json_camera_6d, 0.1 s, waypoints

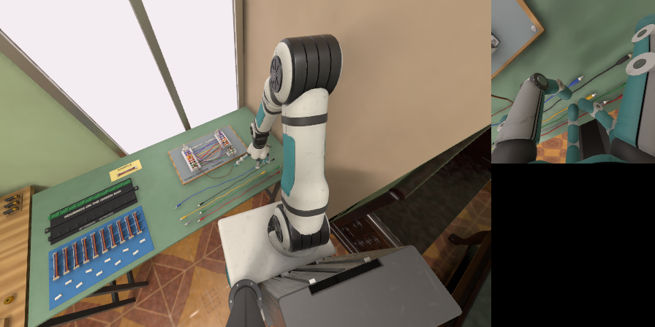R 62 -11 920, 1 52 85, 54 72 -44, 16, tips 0 -17 133, 113 -37 129, 9 13 133, -9 13 133, -113 -36 129. Base. Camera 832, 0 -52 -85
{"arm": {"position": [0.062, -0.011, 0.920], "rotation": [0.840, -0.466, 0.278, 0.542, 0.716, -0.439], "gripper": 0.016, "thumb": [0.000, -0.017, 0.133], "index": [0.113, -0.037, 0.129], "middle": [0.009, 0.013, 0.133], "ring": [-0.009, 0.013, 0.133], "little": [-0.113, -0.036, 0.129]}, "base": [0.000, 0.000, 0.000]}

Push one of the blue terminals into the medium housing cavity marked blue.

{"arm": {"position": [0.061, 0.014, 0.960], "rotation": [0.824, -0.481, 0.298, 0.565, 0.665, -0.489], "gripper": 0.017, "thumb": [0.000, -0.016, 0.133], "index": [0.113, -0.037, 0.129], "middle": [0.009, 0.013, 0.132], "ring": [-0.010, 0.014, 0.133], "little": [-0.113, -0.037, 0.129]}, "base": [0.000, 0.000, 0.000]}
